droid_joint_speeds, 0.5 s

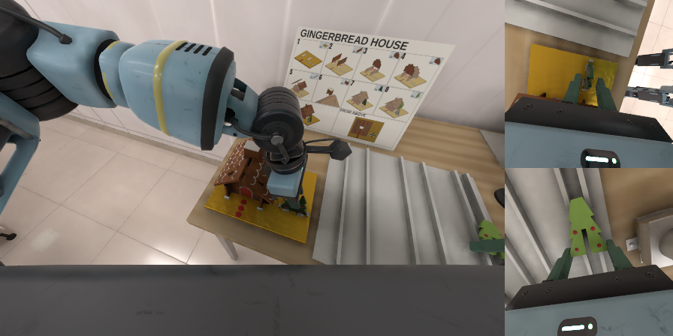R joints 120 123 -99 134 -102 78 38, 251 -530 31, 17 -7 -98, -42 -91 -1, 63. L joints 133 7 -103 107 -72 56 -17, 362 -101 84, -11 -32 -94, -94 35 0, 28. Torso joints 399. Base. Head 0 54. Camera 190 0 433, 59 0 -81, 0 -100 0

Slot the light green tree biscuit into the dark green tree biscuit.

[0.12, -0.12, 0.35, 0.03, 0.37, 0.30, -0.11, 0.52, -0.01, 0.09, 0.17, -0.26, 0.44, 0.23, 0.06, 0.74, -0.001, 0.000, 0.000, 0.000, 0.00, 0.00]
